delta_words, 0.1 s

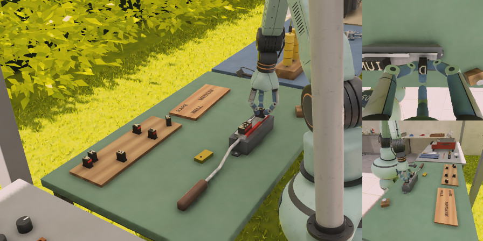R 239 657 1258, -5 100 3, 90 3 43, 16, tips 0 -16 146, 15 8 146, -13 7 145. Base. Camera 745, -3 48 88, 100 5 0

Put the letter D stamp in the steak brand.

R left 2 down 2 away 2 tipnear 1 tipright 1 close 15t500513494i486487490m510493494 B500500500
